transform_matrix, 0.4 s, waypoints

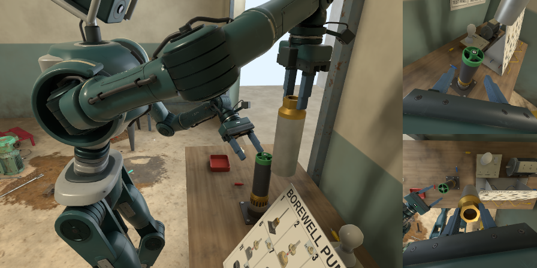R 509 -209 451, 0 0 -100, 25 -97 0, 40. L 477 -22 211, 41 -71 -57, -86 -51 0, 68. Base. Camera 268 -746 633, 6 90 -44, 100 -6 1
right matrix: 0.968 0.253 -0.005 0.509 0.253 -0.968 -0.002 -0.209 -0.005 0.000 -1.000 0.451; gripper: 0.040
left matrix: 0.292 -0.863 0.413 0.477 -0.491 -0.506 -0.709 -0.022 0.821 0.005 -0.571 0.211; gripper: 0.068
base: 0.000 0.000 0.000

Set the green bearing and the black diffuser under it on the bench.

right matrix: 0.968 0.253 -0.004 0.508 0.253 -0.968 -0.002 -0.208 -0.004 0.001 -1.000 0.454; gripper: 0.000
left matrix: 0.284 -0.868 0.407 0.506 -0.500 -0.497 -0.709 -0.071 0.818 -0.002 -0.575 0.201
